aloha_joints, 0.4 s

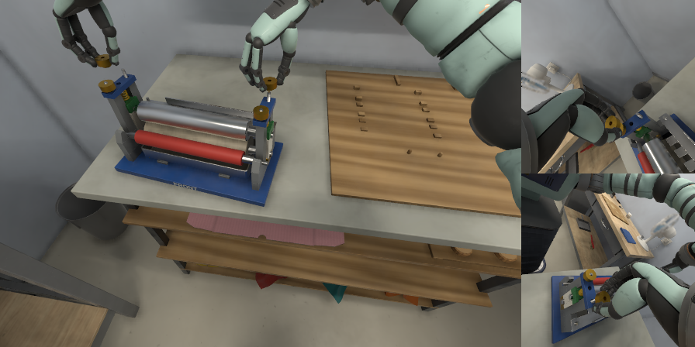R joints 110 34 -52 54 158 -121 -21, 585 -14 196, 0 0 -100, -42 91 0, 20, tips 12 22 105, 18 53 106, 4 55 105. L joints 141 52 -116 72 145 -128 162, 626 257 213, -1 0 -100, -13 -99 0, 18, tips 13 -24 104, 18 -55 105, 3 -55 105. Torso joints 125. Base. Head 0 34. Camera 234 0 401, 62 0 -78, 0 -100 0
[2.456, 0.904, -2.028, 1.250, 2.525, -2.239, 2.836, 0.22, 0.013, -0.024, 0.104, 0.018, -0.055, 0.105, 0.003, -0.055, 0.105, 1.919, 0.586, -0.899, 0.934, 2.754, -2.104, -0.368, 0.24, 0.012, 0.022, 0.105, 0.018, 0.053, 0.106, 0.004, 0.055, 0.105, 0.125, 0.000, 0.000, 0.000, 0.000, 0.601]

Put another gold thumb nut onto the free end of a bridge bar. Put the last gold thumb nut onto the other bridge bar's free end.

[2.362, 0.792, -2.017, 1.029, 2.484, -2.215, 2.771, 0.03, 0.013, -0.033, 0.102, 0.018, -0.050, 0.104, 0.004, -0.052, 0.104, 1.920, 0.588, -0.896, 0.939, 2.750, -2.103, -0.365, 0.20, 0.013, 0.024, 0.104, 0.018, 0.051, 0.105, 0.004, 0.054, 0.105, 0.125, 0.000, 0.000, 0.000, 0.001, 0.601]
